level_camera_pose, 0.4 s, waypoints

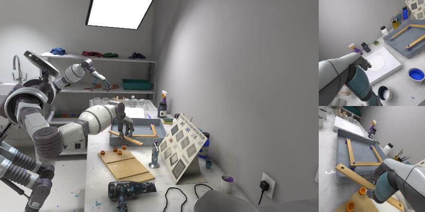R -177 651 1511, 0 100 0, 56 0 83, 18, tips 22 39 153, 30 77 154, 6 77 154. L -498 514 2199, 0 100 1, -99 0 -12, 119, tips 21 14 152, 30 -130 154, 6 -130 154. Base. Camera 1560, 2 27 96, 100 -8 0
R456663628500600500556500583018t500500500i500500500m500500500 L376628800500600501401500488119t500500500i500500500m500500500 B500500500

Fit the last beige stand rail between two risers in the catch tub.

R458661653500600501540499592003t504534486i499478492m501487495 L376628800500600501401501488119
